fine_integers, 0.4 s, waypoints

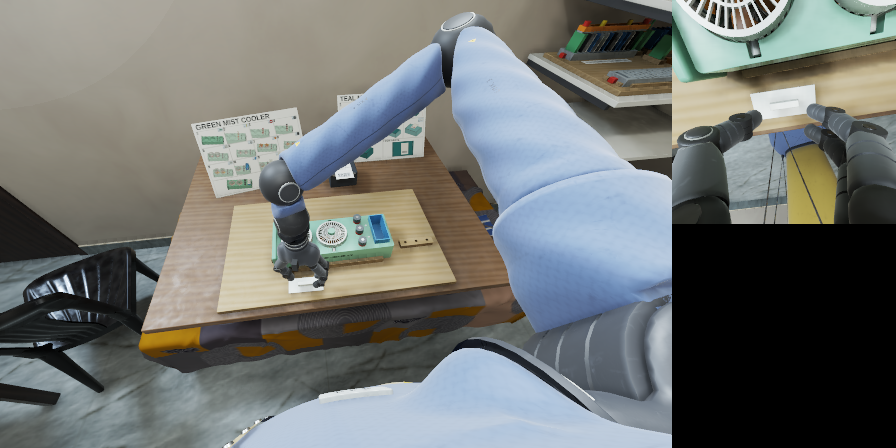R 518 -48 887, 0 0 -100, -40 -92 0, 57, tips 0 -41 177, 15 39 178, -15 40 178. Base. Head -18 50. Camera 130 -28 1582, 61 -19 -77, -30 -95 0
51774,-4793,88671,30728,-6396,-33,5739,0,-4064,17694,1517,3898,17836,-1517,3952,17802,0,0,0,-3068,8674

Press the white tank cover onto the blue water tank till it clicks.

51781,-4648,84819,30733,-6393,-25,5782,0,-4095,17699,1517,3937,17842,-1517,3999,17820,3,10,0,-3090,8674
